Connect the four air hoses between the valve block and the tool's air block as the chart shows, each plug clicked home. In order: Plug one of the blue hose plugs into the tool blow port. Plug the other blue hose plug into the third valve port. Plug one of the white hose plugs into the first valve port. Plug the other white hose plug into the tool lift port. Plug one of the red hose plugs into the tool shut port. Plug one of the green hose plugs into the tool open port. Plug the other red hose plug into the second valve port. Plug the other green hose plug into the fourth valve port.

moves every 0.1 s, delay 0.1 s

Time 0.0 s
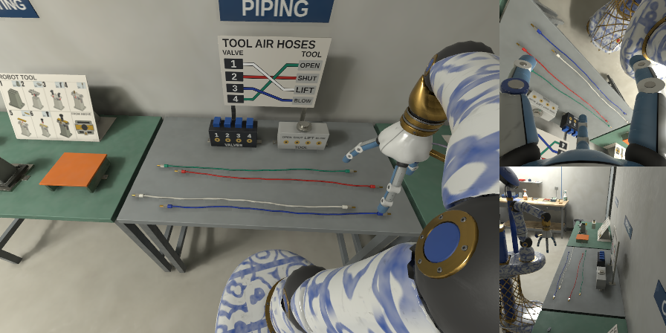C550 R574601328499600500403499476142t500418647i571541647m429541647e536531257

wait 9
R500500501
R498500507t500506500i495497500m505497500
R497500513t500512500i490494500m510494500
R498500510t500511500i490494500m510494500
R499500504t500509499i491495499m509495499
Rt500506500i491495500m509495500
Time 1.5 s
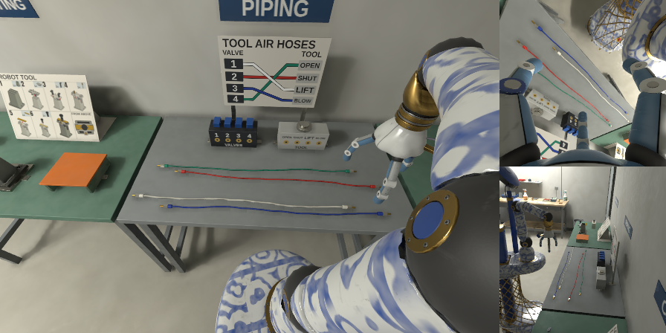C550 R573601331499600499403499476126t500429647i561535647m439535647e536530260

Rt500505500i490495500m510495500
Rt500506500i490494500m510494500
Rt500507500i490494500m510494500
Rt500508500i490494500m510494500
Rt500508500i490494498m510494498
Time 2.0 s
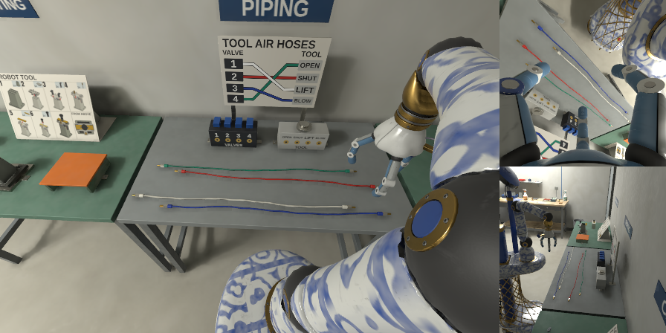C550 R573601332499600500403499476097t500439647i547527647m453527647e536530260

Rt500508500i490494494m510494494 B503501495
Rt500508500i490494490m510494490 B509505481
Rt500508500i489494488m511494488 B517509464
Rt500511495i490494492m510494492 B524511449
Rt500512491i490495496m510495496 B529513440
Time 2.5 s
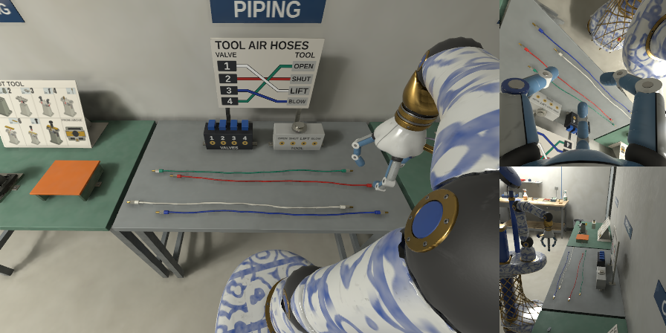C550 R573601332499600500403499476062t500452647i530517637m470517637e535530260

Rt500512488i492495498m508495498 B530514437
Rt500512490i495497499m505497499 B529513440
Rt500509495i497498500m503498500 B523511451
Rt500507498 B516508466
Rt500505500
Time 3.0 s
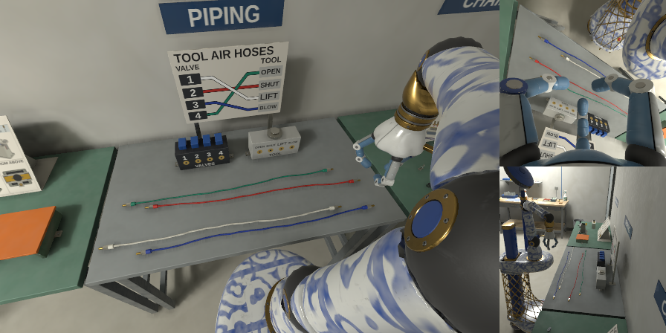C550 R573601332499600500403499476033t500471633i520511633m480511633e536530260

Rt500505500
Ri499499499m501499499
Rt500504498i496498497m504498497
Rt500501500i499500500m501500500
Ri501501501m499501501
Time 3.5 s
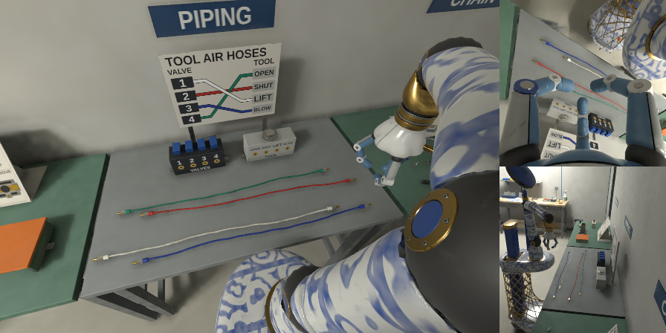C550 R573601332499600500403499476025t500478632i518510632m482510632e536530260

hold
hold
hold
R501502503500502499500
R505508509500508497500
R510517518500516495500
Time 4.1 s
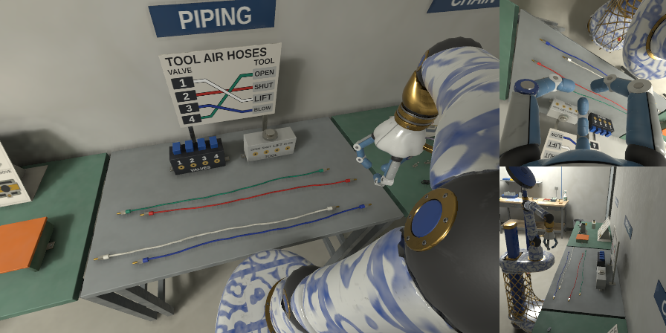C550 R573601332500600500403500477027t500479633i518511633m482511633e535530261

R515528526500524493500
R520541532501531491500
R524554534502536491500e501505556
R528567532504540493500e512511559
R529579526506542495500e524517559
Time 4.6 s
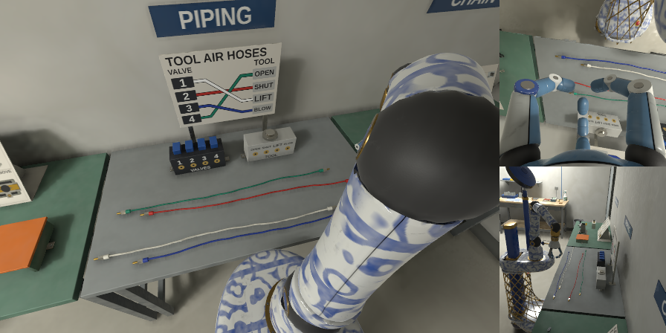C550 R582619346512599497403512523027t500479633i518511633m482511633e534530282

R525585519507542497500e532522554
R519586511508541500500e538527546
R514581505509539503500e541529537
R508571501508535504500e540528526
R502556499507529504500e535524516
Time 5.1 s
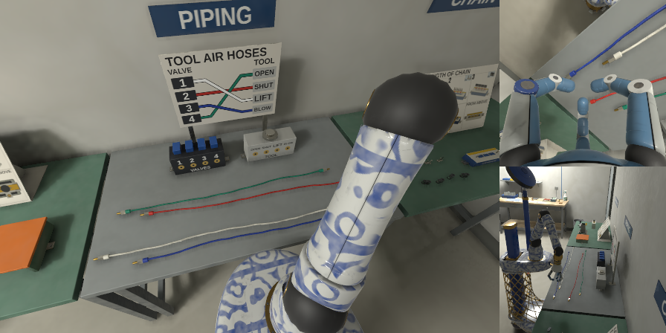C550 R594662354511599496446509584027t500479633i518511633m482511633e552543310

R499539499506521504500e526518509
R499522499504512502500e515510503
R499508499502505501500e506503500
hold
hold
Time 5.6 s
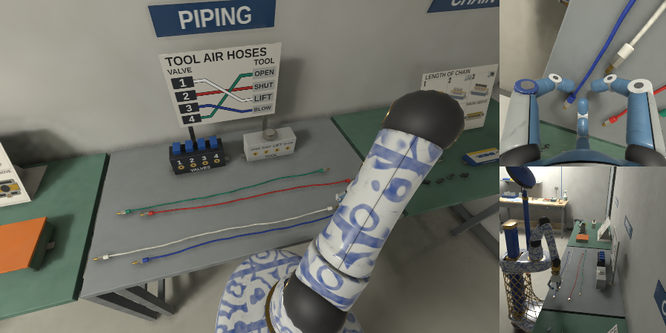C550 R594680354505600501476501597027t500479633i518511633m482511633e563551315

hold
R501500501
R502502501
R503503502
R504503502
R504503502
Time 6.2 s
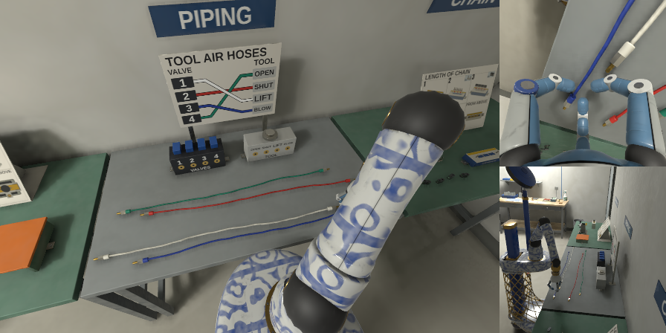C550 R595681355505600501476500597027t500479633i518511633m482511633e564552315

R505503502
R505503503
R504503502
R504503502501499499500
R504503502
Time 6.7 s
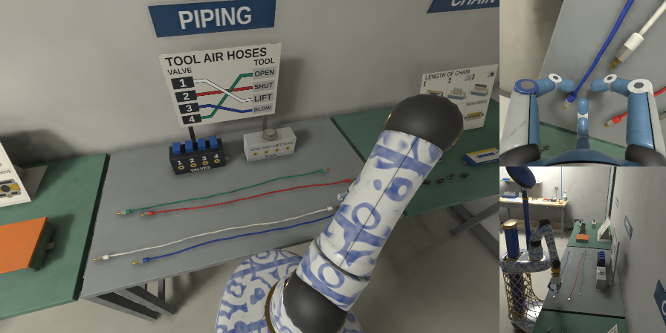C550 R597683356505600501476500597027t500479633i518511633m482511633e566554317

R504504502
R504504502
R504504502
R503504502
R502504502
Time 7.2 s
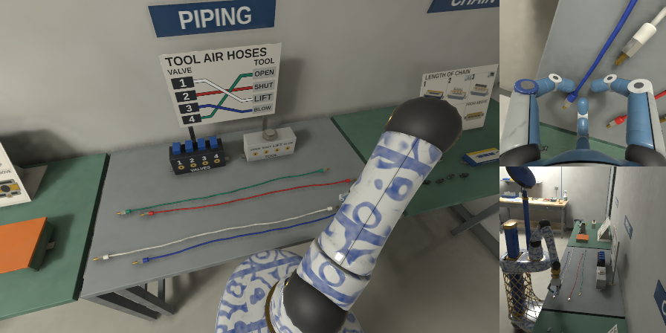C550 R599685357505600502475500597027t500479633i518511633m482511633e567556318

R502504502
R502505501
R502505501
R501506501
R500506500
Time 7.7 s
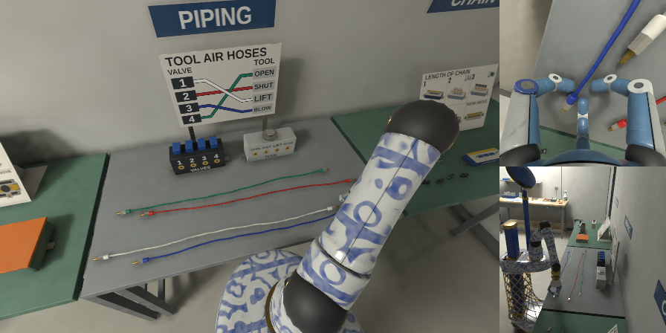C550 R601687358505600502475500597027t500479633i518511633m482511633e569558319

R500500500
hold
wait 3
Ri501500501
Rt500501500m500499500
Rt500505500i496497501m504497500
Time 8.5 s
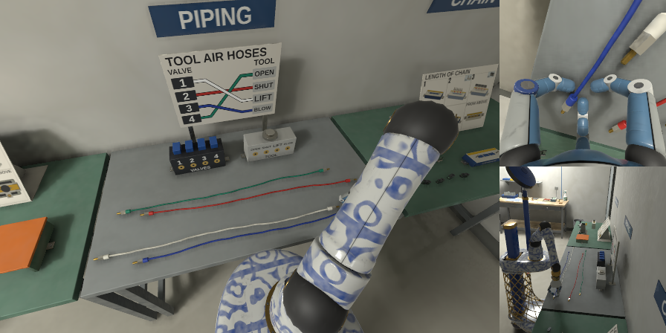C550 R601688358505600502475500597027t500479633i518511632m482511633e569559319

Ri496497500
Rt500505500i496497500m505498500
Rt500504500i496497500m505498500
Rt500504500i496498500m505497500
Rt500504500i496498500m504497500
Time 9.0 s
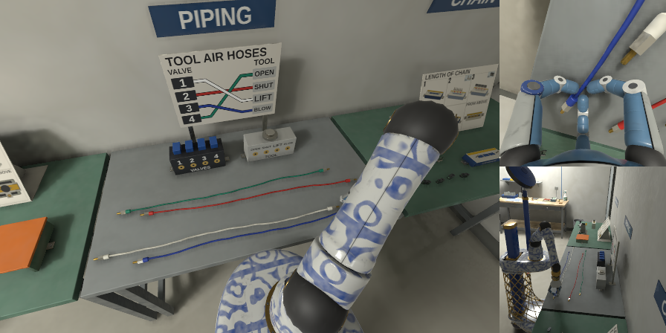C550 R601688358506600502475500597014t500485633i513507632m487508633e569559319

Rt500505500i496498500m505497500
Rt500505500i495497500m505497500
Rt500501499m505496499
Ri495496499m506496499
Rt500506496i493496495m507495494
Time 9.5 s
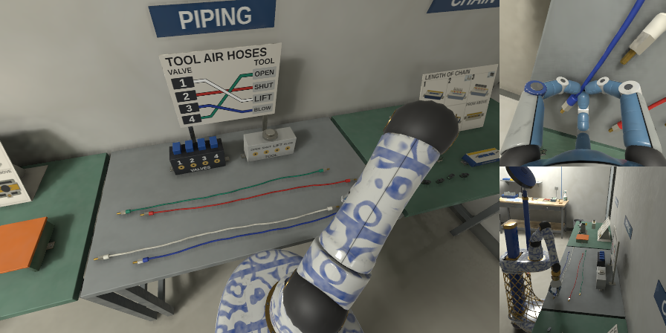C550 R601688358506600502475500597007t500487634i510506634m492506634e569558319

Rt500514491i486492488m514491487
Rt500519486i480488480m519488479
Rt500518486i480488480m519487479
hold
Rt500515489i482489484m515488484
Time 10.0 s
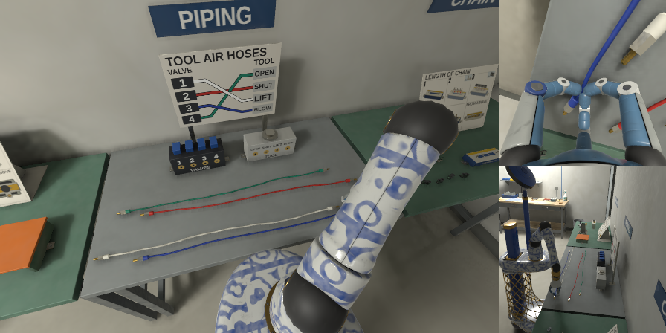C550 R601688358506600502475500597002t500490632i508505632m497506631e569559319

Rt500511492i487492489m510490489
Rt500508495i491494493m506492493
hold
R499495501t500509495
R498489502
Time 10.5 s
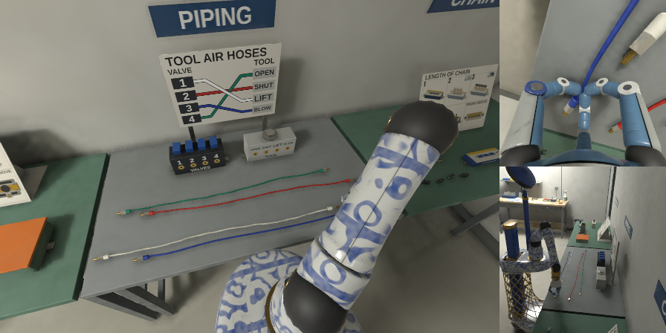C550 R601688358505600502475500597002t500489632i508506632m497506632e569559319

R492482506500497500500
R486476510500491500500
R478477517500484500500
R470483523499478500500
R466491527499474500500
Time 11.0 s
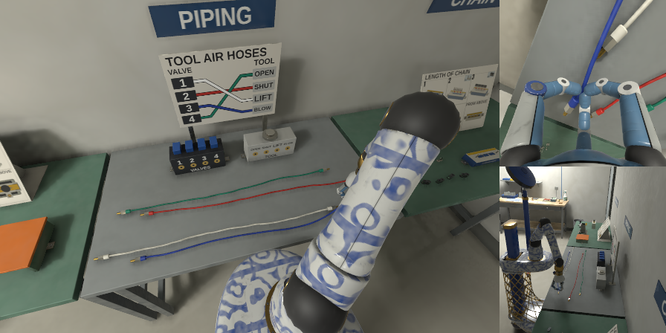C550 R593678364505600503459499591002t500489633i508506632m497506632e564553317

R467496526500472500500t500510494i489493491m508492492
R469499524500472501500t500511493i487492490m510490490
R471499523500472501500t500513491i485490487m512489487
R472500523500472500500t500514490i484489485m513488485
R472500522500472500500t500516489i482488483m515487483
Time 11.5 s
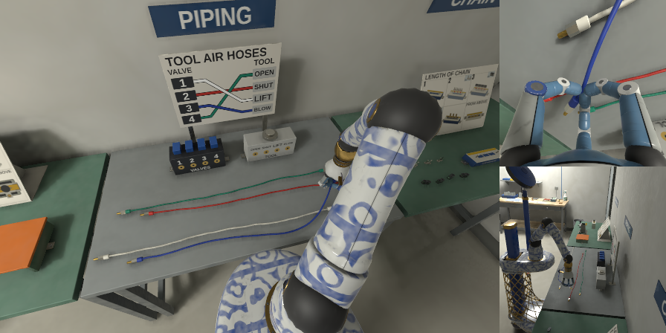C550 R577676377503600504420500560002t500490632i508506632m497506632e560554320

R471500522499472500500t500517487i480488481m517486481
R471500522500472500500
R470500523500472500500
R470500524500473500500
R470501526500475500500
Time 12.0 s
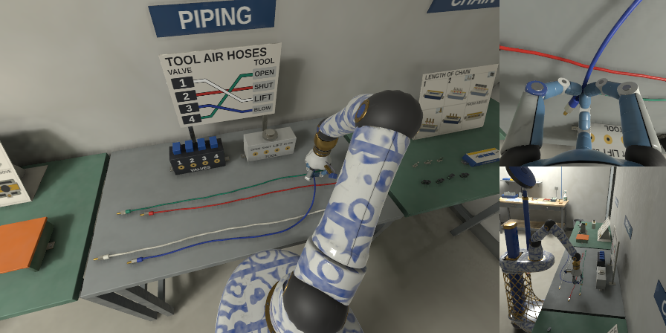C550 R561676389501600504401500512002t500490632i508506632m497506632e558558325

R471501527500477500500
R474501526500481500500t500515489i483489484m515487484
R480503525501487500500t500511492i487491489m511490489
R487504521501492500500t500508495i491493493m507492493
R493504515t500509494i490493492m508492492
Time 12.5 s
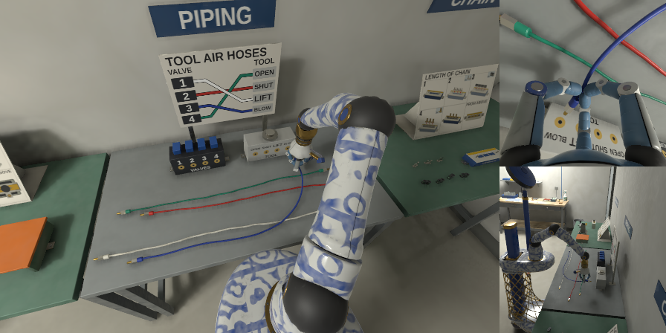C550 R548677403499600504403500477002t500490632i508506632m496506632e555565334

R497502510t500509495m507492493
Ri491493492
hold
hold
hold
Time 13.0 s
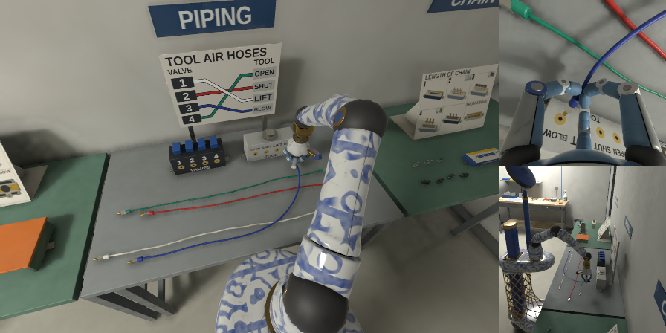C550 R547678406499600504403500476002t500489633i508506633m496506632e554569337

R499501507
R497503513
R497503512
R498501508
R498499505
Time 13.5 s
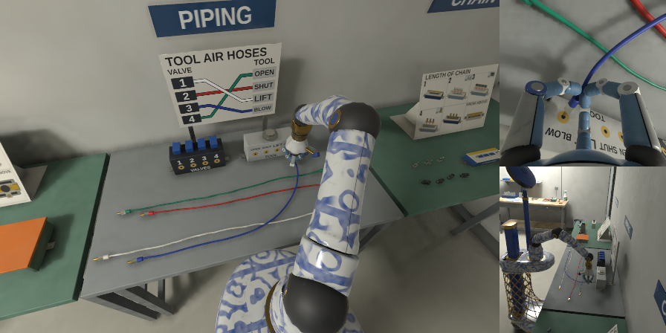C550 R546679410499600504403500476002t500489633i508506633m496506632e553572339

R498500505
R499500504
R500499503
R500499502
hold
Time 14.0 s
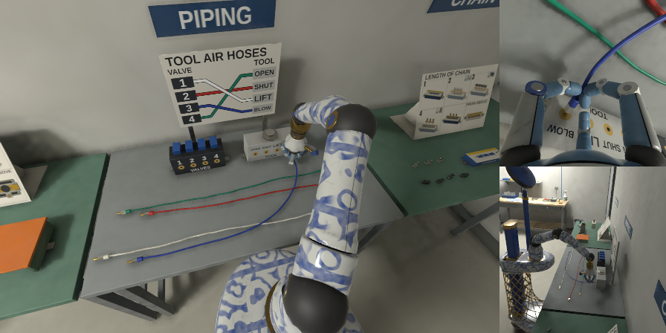C550 R545679412499600505403500476002t500489633i508506633m496506632e553574340

hold
R500500501504500501500
R499500503509500502500
R499499505511499503500
R498500507511499503500t500511493i488492490m509491490
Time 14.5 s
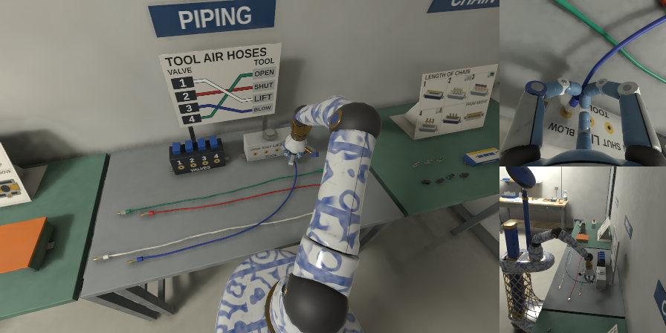C550 R545679413497599512403500476002t500489633i508506633m496506632e554572339

R498501509512500503500t500512492i486491488m511490488
R497501510511500503500t500514490i485489486m513489486
R497500510507500502500t500515489i483488484m514487484
R497499513t500516488i481487482m516486482
R497499514t500517487i480487481m516486481
